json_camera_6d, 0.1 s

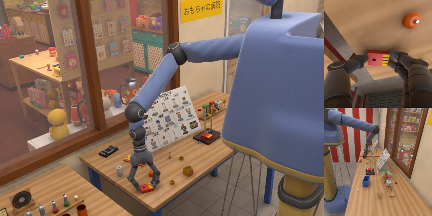R -80 369 1525, 12 97 23, 93 -19 30, 54, tips 0 -37 176, 15 39 178, -15 39 178. Base. Camera 1000, -5 -91 -42
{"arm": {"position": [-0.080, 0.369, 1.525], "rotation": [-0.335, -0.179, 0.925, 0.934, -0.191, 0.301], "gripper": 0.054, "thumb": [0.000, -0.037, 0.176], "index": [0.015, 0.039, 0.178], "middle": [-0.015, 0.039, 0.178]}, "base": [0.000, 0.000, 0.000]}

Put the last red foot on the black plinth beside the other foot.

{"arm": {"position": [-0.080, 0.345, 1.517], "rotation": [-0.329, -0.180, 0.927, 0.938, -0.180, 0.297], "gripper": 0.039, "thumb": [0.000, -0.016, 0.170], "index": [0.015, 0.022, 0.174], "middle": [-0.015, 0.019, 0.174]}, "base": [0.000, 0.000, 0.000]}
